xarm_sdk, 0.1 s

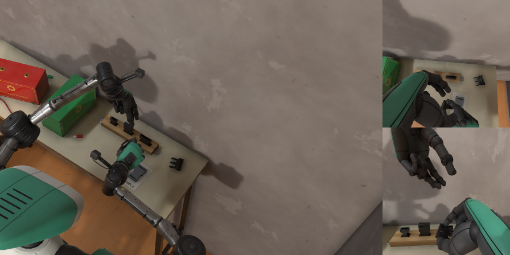R 565 48 933, 52 52 -67, 85 -37 38, 14, tips 14 25 124, 15 64 125, 7 45 63, -10 41 56, -22 41 51. L 602 47 1042, -31 -56 -77, -74 -36 57, 42, tips 15 -18 125, 24 -75 125, 7 -75 125, -10 -40 66, -22 -39 60. Camera -225 -524 2455, 53 23 -82, 51 -86 9
right.set_servo_cartesian([565.3, 47.7, 933.2, 150.8, -39.5, 86.2])
right.set_gripper_position(124)
right.move_thumb(14.5, 25.3, 124.2)
right.move_index(15.1, 63.7, 125.1)
right.move_middle(6.9, 44.8, 62.8)
right.move_ring(-9.6, 41.4, 56.4)
right.move_little(-21.7, 41.0, 51.0)
left.set_servo_cartesian([601.7, 46.8, 1042.4, 143.5, -17.5, -51.5])
left.set_gripper_position(373)
left.move_thumb(15.1, -18.2, 124.6)
left.move_index(23.9, -75.5, 125.4)
left.move_middle(6.9, -75.1, 125.5)
left.move_ring(-9.6, -40.0, 65.8)
left.move_little(-21.6, -38.7, 59.5)

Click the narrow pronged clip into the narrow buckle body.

right.set_servo_cartesian([572.1, 25.7, 981.8, 138.8, -47.1, 89.2])
right.set_gripper_position(0)
right.move_thumb(16.4, 41.0, 120.3)
right.move_index(17.5, 48.8, 120.1)
right.move_middle(6.9, 44.9, 62.7)
right.move_ring(-10.2, 42.4, 55.8)
right.move_little(-21.5, 41.5, 50.9)
left.set_servo_cartesian([601.6, 46.8, 1042.1, 143.5, -17.5, -51.5])
left.set_gripper_position(368)
left.move_thumb(15.2, -18.2, 124.6)
left.move_index(23.8, -75.7, 125.4)
left.move_ring(-9.6, -40.0, 65.9)
left.move_little(-21.4, -38.6, 59.5)
